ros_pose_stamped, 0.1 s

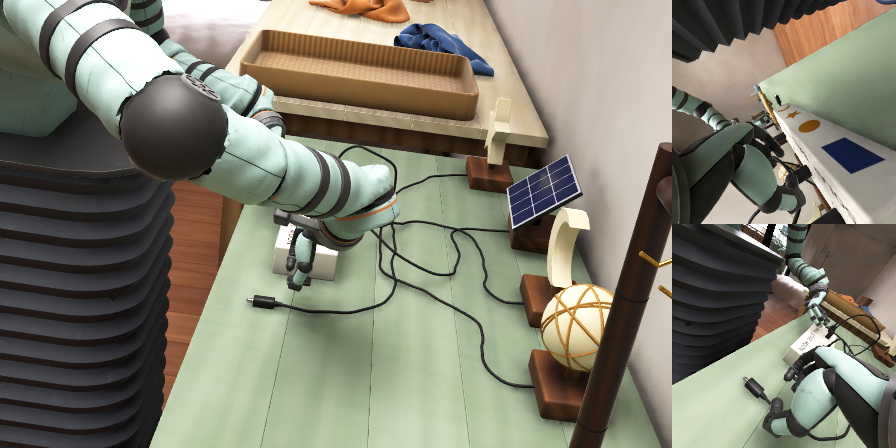R 383 -152 51, -29 -4 -96, -14 99 0, 15, tips 14 20 90, 14 59 91, 5 36 62. L 385 109 68, 88 -22 -42, 24 97 0, 16, tips 14 -20 91, 14 -59 91, 6 -37 62. Camera 440 -1141 605, -1 90 -43, 99 6 12
right_pose: {position: {x: 0.3830, y: -0.1518, z: 0.0512}, orientation: {x: 0.071, y: -0.987, z: 0.010, w: 0.146}}
right_gripper: {position: 0.0154}
right_thumb: {thumb_x: 0.0137, thumb_y: 0.0199, thumb_z: 0.0904}
right_index: {index_x: 0.0141, index_y: 0.0595, index_z: 0.0915}
right_middle: {middle_x: 0.0053, middle_y: 0.0364, middle_z: 0.0621}
left_pose: {position: {x: 0.3853, y: 0.1091, z: 0.0678}, orientation: {x: 0.102, y: 0.836, z: -0.065, w: 0.536}}
left_gripper: {position: 0.0156}
left_thumb: {thumb_x: 0.0140, thumb_y: -0.0197, thumb_z: 0.0907}
left_index: {index_x: 0.0141, index_y: -0.0593, index_z: 0.0914}
left_middle: {middle_x: 0.0056, middle_y: -0.0366, middle_z: 0.0619}

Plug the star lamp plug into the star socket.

right_pose: {position: {x: 0.3847, y: -0.1513, z: 0.0477}, orientation: {x: 0.024, y: -0.989, z: 0.003, w: 0.147}}
right_gripper: {position: 0.0155}
right_thumb: {thumb_x: 0.0131, thumb_y: 0.0201, thumb_z: 0.0903}
right_index: {index_x: 0.0143, index_y: 0.0596, index_z: 0.0913}
right_middle: {middle_x: 0.0053, middle_y: 0.0364, middle_z: 0.0622}
left_pose: {position: {x: 0.3852, y: 0.1090, z: 0.0679}, orientation: {x: 0.102, y: 0.836, z: -0.065, w: 0.536}}
left_gripper: {position: 0.0159}
left_thumb: {thumb_x: 0.0140, thumb_y: -0.0195, thumb_z: 0.0908}
left_index: {index_x: 0.0136, index_y: -0.0589, index_z: 0.0920}
left_middle: {middle_x: 0.0056, middle_y: -0.0367, middle_z: 0.0623}
